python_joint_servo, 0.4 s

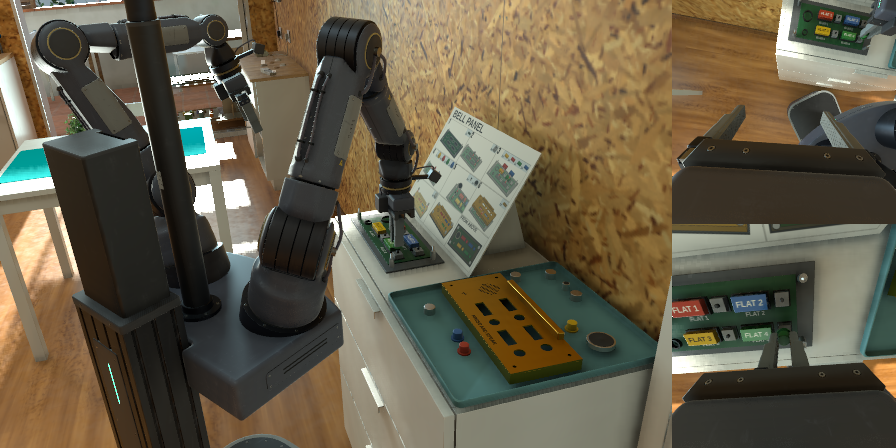R joints -32 35 -26 110 -8 41 51, 423 -143 873, -1 0 -100, -57 -82 0, 16. L joints 1 -15 13 111 -11 72 -19, 336 212 1123, 27 -15 -95, -50 -86 0, 110. Torso joints 486. Base. Camera -556 -875 1493, 66 62 -43, 66 -75 -7
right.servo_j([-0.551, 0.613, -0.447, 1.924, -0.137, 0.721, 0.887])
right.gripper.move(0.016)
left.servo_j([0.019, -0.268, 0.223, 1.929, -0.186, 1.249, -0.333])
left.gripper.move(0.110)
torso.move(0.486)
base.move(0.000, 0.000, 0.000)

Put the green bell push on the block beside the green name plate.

right.servo_j([-0.545, 0.619, -0.446, 1.932, -0.137, 0.706, 0.884])
right.gripper.move(0.000)
